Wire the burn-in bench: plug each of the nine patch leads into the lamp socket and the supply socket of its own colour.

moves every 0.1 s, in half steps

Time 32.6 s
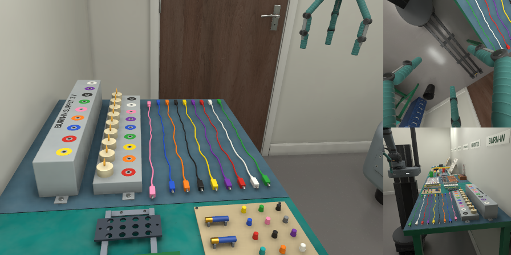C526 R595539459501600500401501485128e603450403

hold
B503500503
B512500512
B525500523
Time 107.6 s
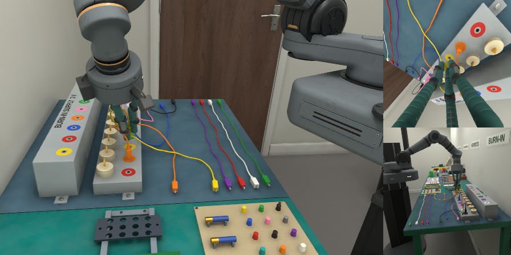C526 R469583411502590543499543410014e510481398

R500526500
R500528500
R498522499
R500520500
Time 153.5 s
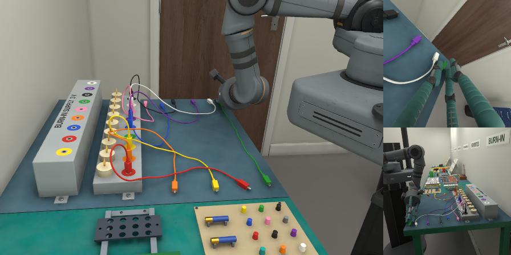C526 R533598510484543589493410542022e532508444

R499508502
hold
hold
R498504499500500500478
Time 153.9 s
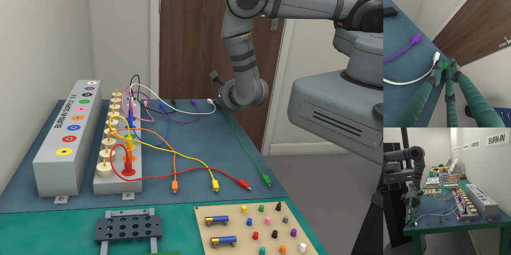C526 R533599511484543589493410542022e532509445

R496504498
hold
R497502501
hold
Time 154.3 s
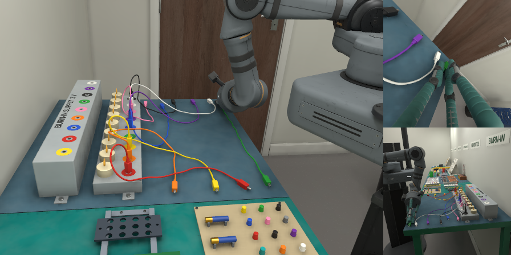C526 R532599511485542589493409542015e532510444

hold
hold
hold
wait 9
R498462483494506508500
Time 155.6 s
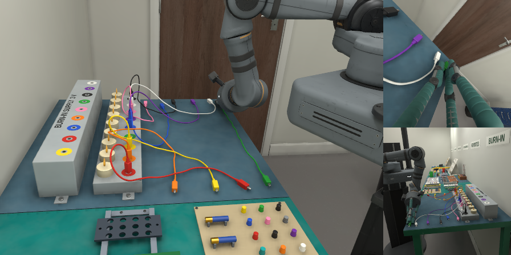C526 R532599511484543589493410542014e532510444

R496424464486514518500
R488404442479524527500
R475404428476534537500e551358459
R461418416472540544500e556372462
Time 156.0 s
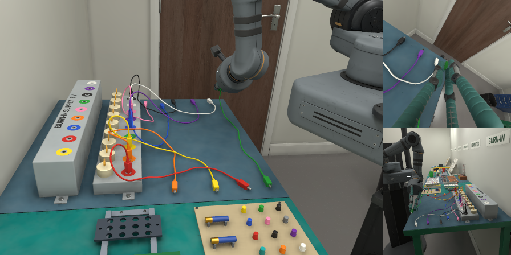C526 R529581500489552585518417553014e539484437

R452436407468542549500
R444454405467544550500
R439466407468546549500
R438478411469548549500
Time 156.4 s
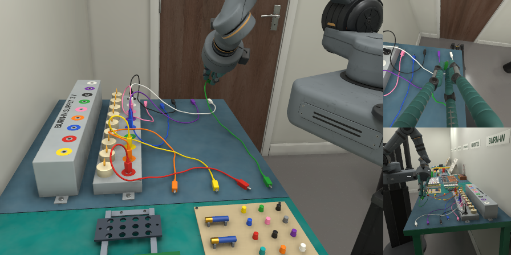C526 R518570480493567574561445556014e547466432

R437486413469548549500
R438494415468548549500
R437498417466548548500
R436502419466548548500
